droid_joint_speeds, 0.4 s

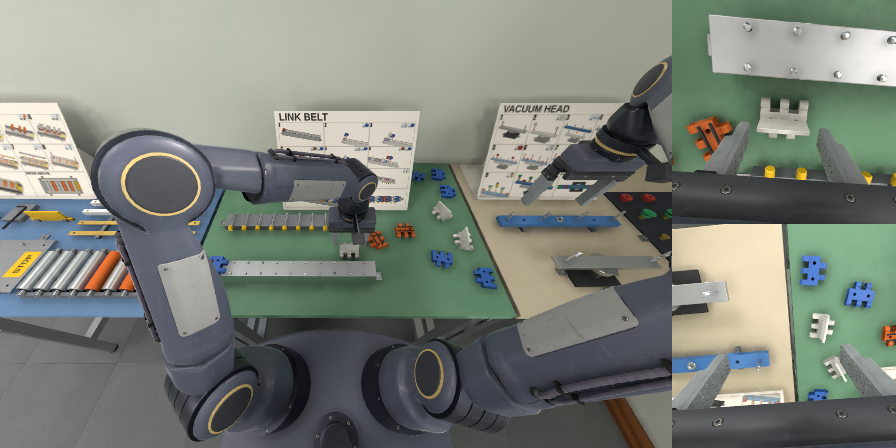R joints 12 8 -14 71 -16 92 -28, 381 -474 234, 0 0 -100, 0 100 0, 110. L joints -34 37 9 97 -23 62 55, 385 -39 59, 0 0 -100, 1 100 0, 67. Torso joints 435. Base. Head 0 53. Camera 46 -2 591, 60 0 -80, 0 -100 0

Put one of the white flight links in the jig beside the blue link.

[0.00, 0.00, 0.00, 0.00, 0.00, 0.00, 0.00, 0.00, 0.00, 0.04, -0.01, 0.03, -0.02, -0.07, 0.01, 0.39, 0.000, 0.000, 0.000, 0.000, 0.00, 0.00]
